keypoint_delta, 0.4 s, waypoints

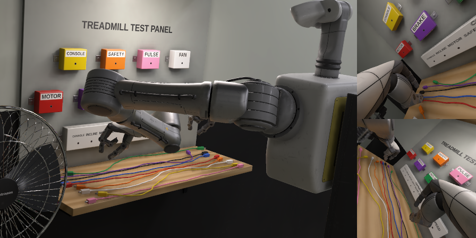R 104 422 1834, -37 90 25, -93 -38 0, 9, tips 16 32 135, 16 68 135, 7 47 81, -11 44 71. L -187 474 1606, -47 88 2, 86 46 -20, 9, tips 15 -32 135, 16 -68 136, 7 -47 81, -10 -43 71. Base. Camera 588, 2 21 98, 100 -10 0

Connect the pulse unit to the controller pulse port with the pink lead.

R514571502628485537618508556t500500500i500501500m500500500r500500499 L507537469490484429487488452t500500500i500499500m500500499r499500500 B500500500
